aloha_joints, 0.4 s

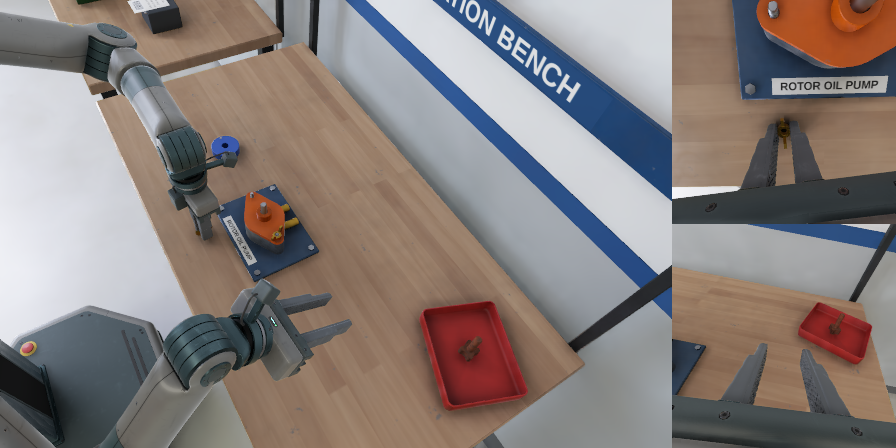R joints 4 32 18 130 -142 81 5, 591 -432 188, 81 6 -58, 8 -100 0, 46. L joints 62 9 -86 100 -117 94 96, 489 -59 15, 0 0 -100, 13 -99 0, 17. Torso joints 812. Camera 384 -684 910, 35 46 -82, 86 -51 8
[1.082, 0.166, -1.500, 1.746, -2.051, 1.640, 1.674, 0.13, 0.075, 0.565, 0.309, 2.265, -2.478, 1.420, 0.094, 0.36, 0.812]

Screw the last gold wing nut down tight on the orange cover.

[1.114, 0.163, -1.457, 1.770, -2.009, 1.691, 1.749, 0.00, 0.074, 0.565, 0.309, 2.265, -2.478, 1.420, 0.094, 0.36, 0.812]
